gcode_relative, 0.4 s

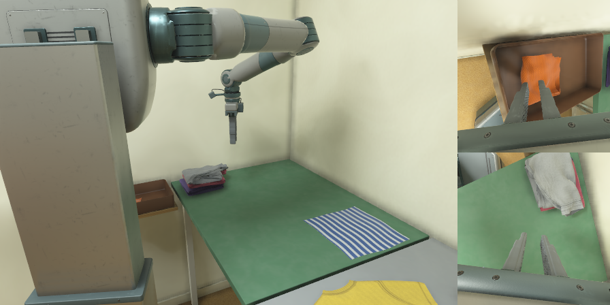R 571 -365 1032, 0 0 -100, 98 -18 0, 30. L 550 185 807, 16 -46 -88, 29 -83 48, 22. Base. Camera -690 -282 1414, 94 -5 -33, -6 -100 -3

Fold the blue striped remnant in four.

T1 G91 G1 X0.1 Y0.3 Z0.1
T2 G91 G1 X-5.3 Y-1.8 Z38.9 A4.6 B2.0 C0.2 S24.6
